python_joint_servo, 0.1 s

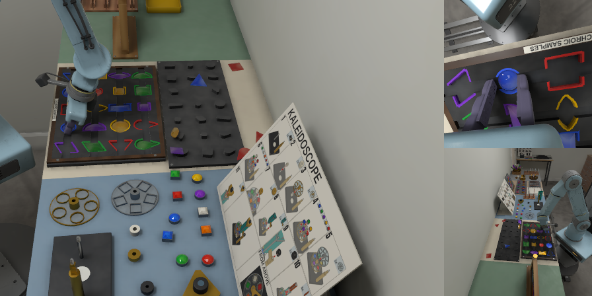R joints 31 25 -2 139 -8 45 -12, 281 -132 827, -31 23 -92, 58 81 1, 32. Torso joints 443. Base. Camera -188 -1061 1672, 56 48 -68, 71 -70 8
arm.servo_j([0.536, 0.440, -0.028, 2.428, -0.142, 0.779, -0.205])
arm.gripper.move(0.032)
torso.move(0.443)
base.move(0.000, 0.000, 0.000)

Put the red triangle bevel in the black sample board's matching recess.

arm.servo_j([0.533, 0.402, -0.029, 2.420, -0.160, 0.833, -0.215])
